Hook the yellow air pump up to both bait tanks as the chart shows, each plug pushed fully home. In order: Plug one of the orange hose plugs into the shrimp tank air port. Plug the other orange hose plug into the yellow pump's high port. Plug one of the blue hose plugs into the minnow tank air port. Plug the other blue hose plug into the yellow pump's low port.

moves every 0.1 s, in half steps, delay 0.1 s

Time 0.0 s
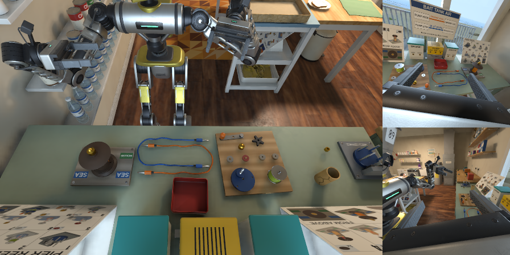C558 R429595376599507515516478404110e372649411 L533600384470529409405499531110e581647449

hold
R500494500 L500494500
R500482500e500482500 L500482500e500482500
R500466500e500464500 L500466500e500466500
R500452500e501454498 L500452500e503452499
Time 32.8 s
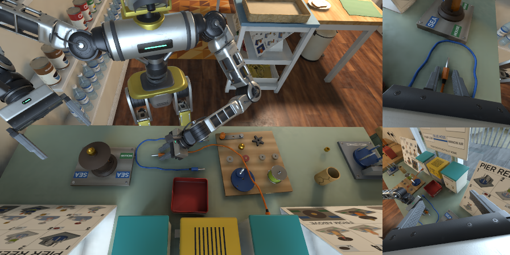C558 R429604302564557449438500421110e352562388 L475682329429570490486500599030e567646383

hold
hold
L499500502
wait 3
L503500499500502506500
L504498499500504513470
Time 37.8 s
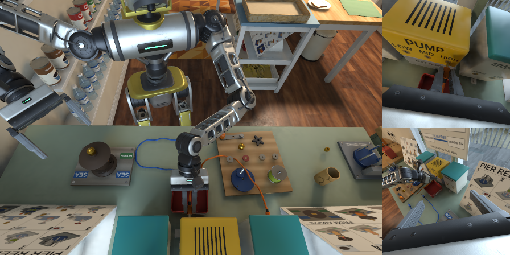C558 R429604303564557449438500421110e352562388 L505659270502572431400500497015e552632360

L499500468
L501500462e488480485
L500500470
hold
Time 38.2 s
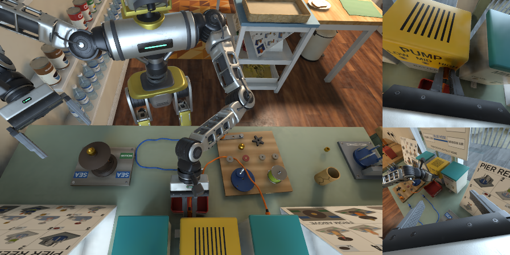C558 R429603303564557449438500421110e352562388 L505659266502573432400500497015e550630358

L499498478
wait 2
L499498491
L500498500
L499498504
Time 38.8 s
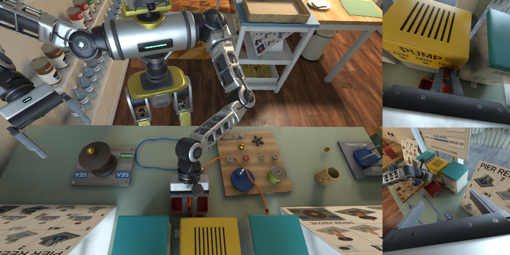C558 R429604303564557449438500421110e352562388 L505659266502573432400500497015e550629358

L499498504497498501514
L499498502
R500500500500500500460 L501496503
R506502502500500500460 L506484513
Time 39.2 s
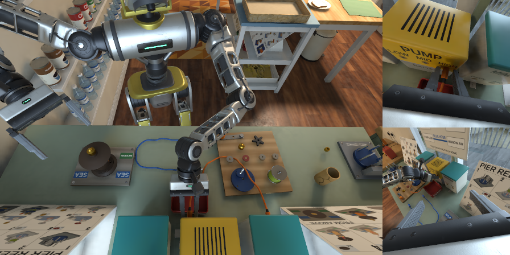C558 R429604302564557449438500421110e352562388 L505659267502572431400500497029e551630358

R511502506500498500460 L515466529
R516500510501496503460 L531450551
R519502511501494503461 L543442566498502499500
R523502512501494503500 L553438574496508499500
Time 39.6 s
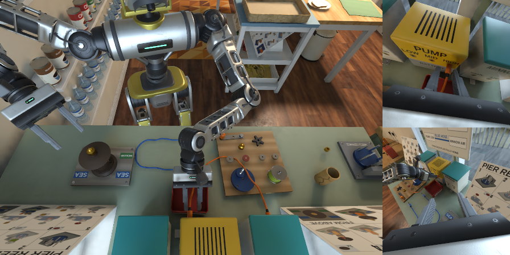C558 R431604304565558450439500421039e352561387 L508652273502572430400500497029e557629361

R525502513501492503500 L557438579494514500500
R528504516502490505500 L561438581491520501500
R532504518502488505500 L561442581489522500500
R534504518502488505500 L561444581489522500500
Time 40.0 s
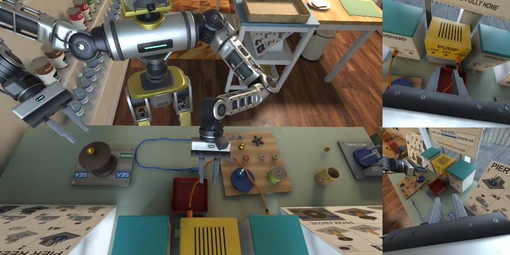C558 R437605307566560455444499417029e353559384 L520638290495568427400500506029e575626373

R536504519502486505500 L562444583489522502540
R536504519500486506500 L562444583489522502540
R536504519501488504500 L564444582489522502531
R533504520502488505500 L567444581493518502500
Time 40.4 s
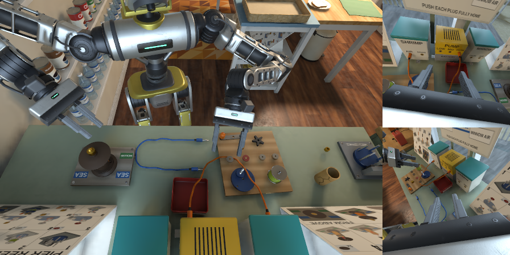C558 R444605311567564462453498412029e355557379 L533626308483561423402500522069e591619396

R529502519502488505500 L570444580495512502500
R524502515501490503500 L570444578
R523502512501492503500 L570446578
R519502511501494503500 L564452578500502500500e471396638
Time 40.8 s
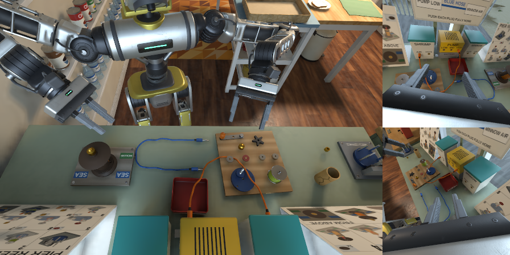C558 R451606314568566469460498408029e357555375 L548614325475557422405500531080e598603427

R516502508501496503500 L556456575e454410626
R513502507 L545464560
R511500504500498500500 L530476540
L516490521
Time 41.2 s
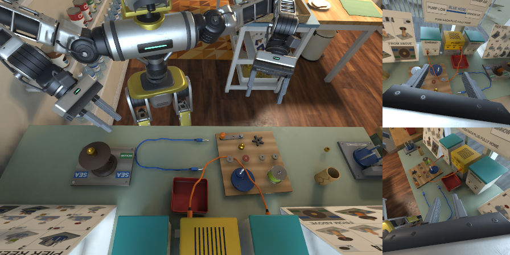C558 R454606316568568471463498407029e360552372 L559605340474557422405500531080e590585453

R502500501 L506496506500500500500
hold
hold
hold
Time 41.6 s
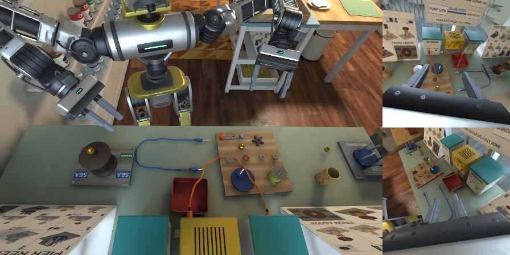C558 R455607317568568472464498407029e360552372 L562603343474557422405500531080e588583456

R499500497
R498498493496498501500
R493496489489496500500
R491492484485496501500
R488490479478496501500
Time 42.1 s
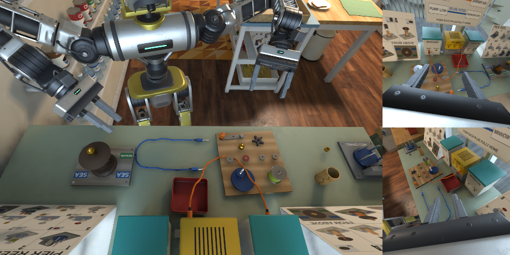C558 R454606315568566470466493406029e360553372 L562603343474557422405500531080e588583456

R486488474474494501500
R483486469470492502500
R481484464465490504500
R477482462459490507500
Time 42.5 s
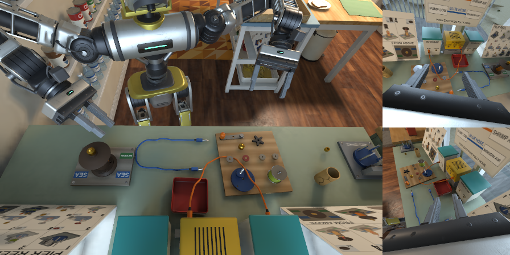C558 R451603309569560460471473408029e357556374 L562603343474557422405500531080e588583456

R477478462455490507500e479532505
R476476460452488509500
R477476458448488509500
R476476460445486512500e482538504
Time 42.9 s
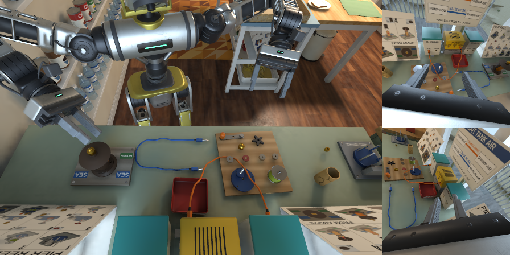C558 R446598300570548448481442421029e352563375 L561603343474557422405500531080e588583456

R479472463439486517500e481548500
R483472464436486518500e482548496
R486474468435486522500e486548491
R491474471432486525500e487550489
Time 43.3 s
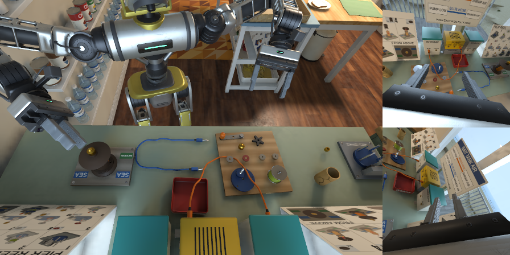C558 R442593292572530437497411454029e349573374 L561603343474557422405500531080e588583456

R499474478427484525500e490550486
R508476484425484527500e492552480
R515478488424484530500e497556473
R525480496421484532500
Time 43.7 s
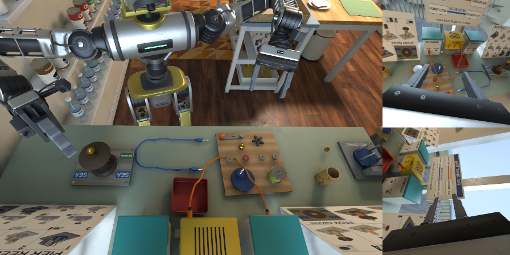C558 R443587288576509436518402508029e346584371 L561603343474557422405500531080e588583456

R535482504418484533500
R545486511416484534500
R553492519413484535500
R560496528411482536500
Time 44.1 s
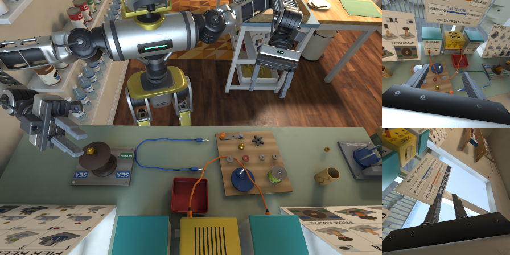C558 R451584290584491446535433565029e347594364 L562603343474557422405500531080e588583456

R568502537409480536500
R573506547407480535500
R575516552405478535500
R576526556403478534500e531506447
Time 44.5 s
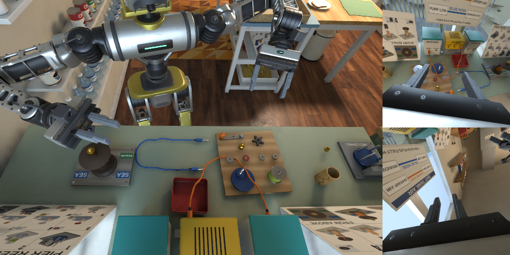C558 R466585298594484468532500595029e352602353 L562603343474557422405500531080e588583456

R574532562401476533500e532498450
R570540565402474531500e534496451
R565550563403472529500
R560558559403470528500
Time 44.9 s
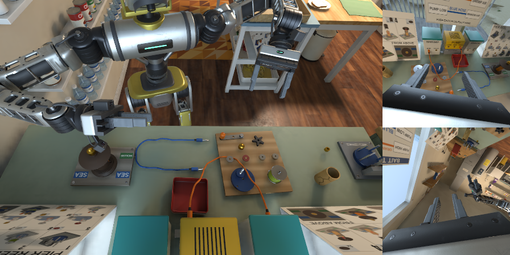C558 R482593312600494496507570571029e359603342 L561604343474557422405500531080e588583456

R553564555405470528500
R542568549408468527500e542474460
R532572541409466525500e538470465
R525574532413466525500e537470468 L500502500
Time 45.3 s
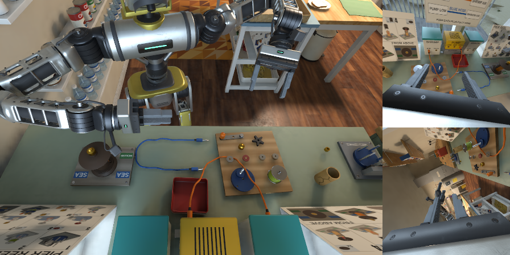C558 R492606323597518516480598506029e368600332 L562603343474557422405500531080e588583456

R518574521417466524500e535468472
R511570512422464523500e536466475
R505564504426464523500e538468477
R500560494431466520500e529466483
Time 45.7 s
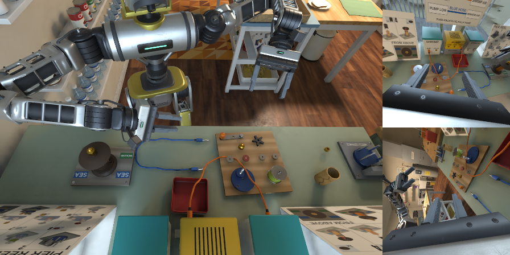C558 R496622327586546521472578443029e376593326 L562604343474557422405500531080e588583456

R496554488436468520500
R493548485442470520500
R491540482447474517500e524470492
R490534480454476518500e524468493
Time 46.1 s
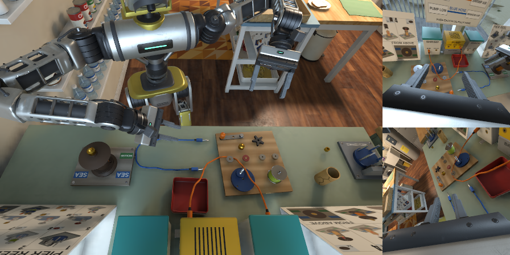C558 R495634325574566514482539410029e382587323 L562604343474557422405500531080e588583456

R490528480461478516500e521474495
R492522480466482513500e514482496
R492516480473484512500e511484498
R493512485480488510500
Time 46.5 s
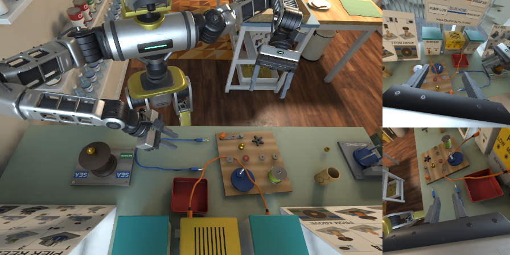C558 R493639320565576504494510401029e386582322 L562604343474557422405500531080e588583456

R496508488485492505500
R498506495490496503500
hold
hold
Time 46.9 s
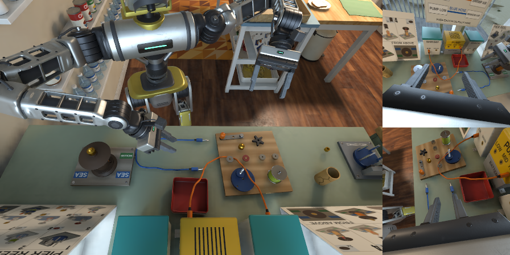C558 R492641318562579499500500400029e388580321 L562604343474557422405500531080e588583456

hold
R510520497
R520542492
R530568487
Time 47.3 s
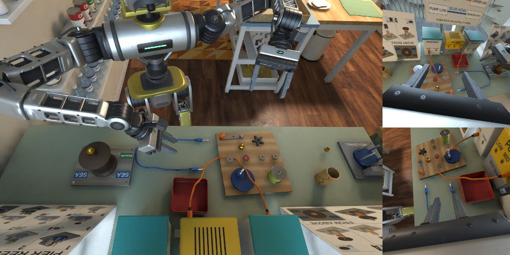C558 R493644318562579499499500400029e389581321 L561604343474557422405500531080e588583456

R538582484e555536475
R539586484e555540477
R534576487e553538483
R525556490500500500500
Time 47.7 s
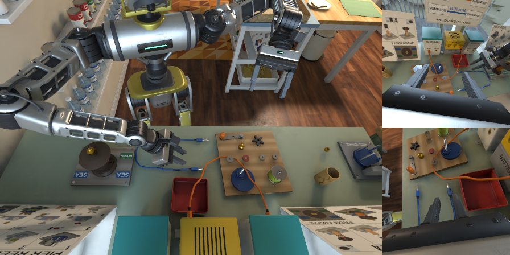C558 R501661315562579500500500400029e399588316 L562604343474557422405500531080e588583456

R515536493
R508520494
R505512498
hold
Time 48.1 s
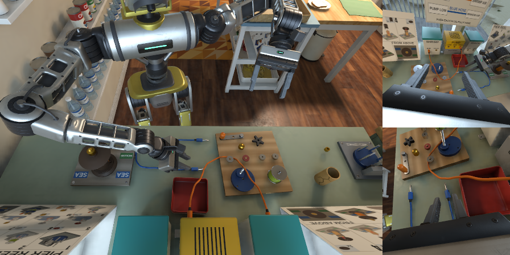C558 R504668313562579500500500400029e405593314 L562604343474557422405500531080e588583456

hold
hold
R513516498500498500500
R526534499500496500500
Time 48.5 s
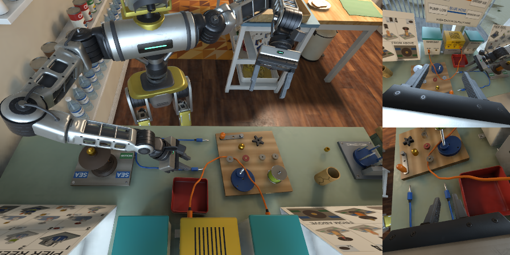C558 R505668313562579500500500400029e406594314 L561604343474557422405500531080e588583456

R530548498500496500500
R526552499500496500500
R515546499
R506532500
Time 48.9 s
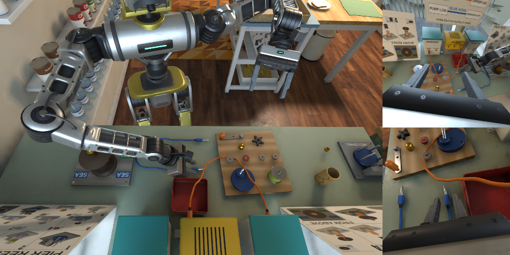C558 R511679313561579502503500400029e413600313 L562604343474557422405500531080e588583456

R502516501
hold
hold
R500500500500500500471
hold
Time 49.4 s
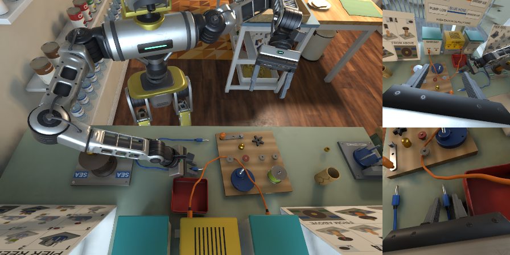C558 R511682313562579502503500400029e414603313 L562604343474557422405500531080e588583456

hold
hold
hold
hold
R494476500
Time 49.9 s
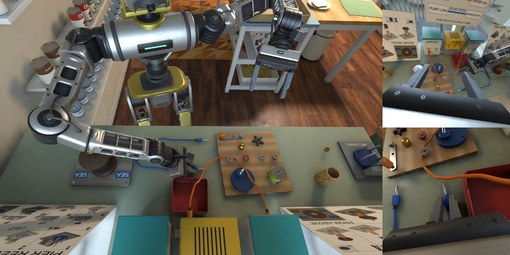C558 R511682313562579502503500400014e414603313 L562604343474557422405500531080e588583456

R487452500500504500500e479460499
R475440500500518500500e472454501
R463444502500534500500e454472505
R458452498500544500500
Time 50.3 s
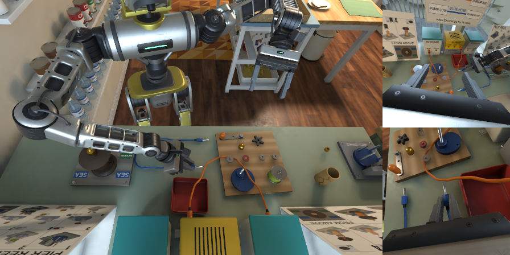C558 R507672313561579496494500400014e410597313 L562604343474557422405500531080e588583456

R456462493500550500500
R454468486500552500500
R455472478500552500500
R456480470500550500500e479500505
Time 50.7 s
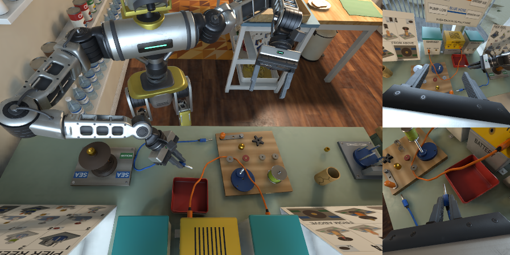C558 R497664311556579474458500409014e399598315 L562604343474557422405500531080e588583456

R455484465500550500500
R451486464500550500500
R449490463500552500500
R447494464500550500500
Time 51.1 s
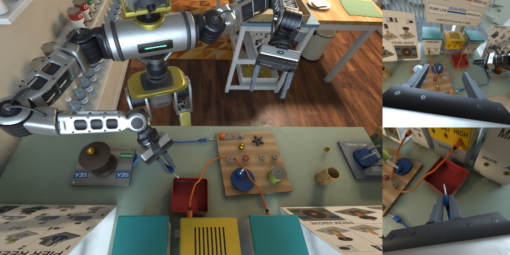C558 R487660303543578455428500431014e395599317 L562604343474557422405500531080e588583456

R445500464500550500500e495500502
R447508464500550500500e502504501
R451514466500550500500
R454520469500550500500
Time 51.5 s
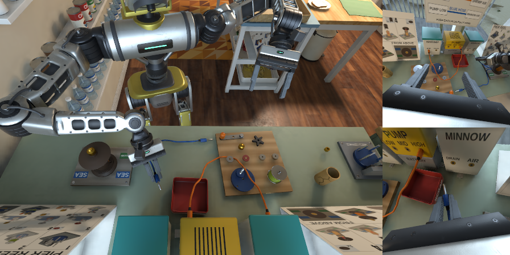C558 R476661295524578443407500462014e393600317 L562604343474557422405500531080e588583456

R458526468499548502500
R463530455499540502500
R469530443500528500500
R481522447500514500500
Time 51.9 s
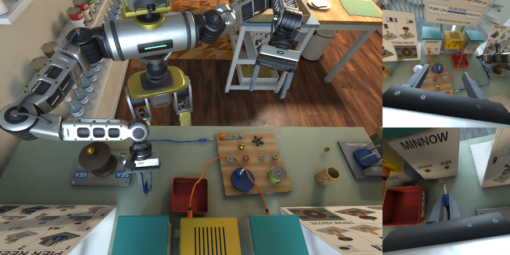C558 R467666287504578438400500494014e395605317 L562604343474557422405500531080e588583456

R493512459
R500504475
R501500485
Re503494499
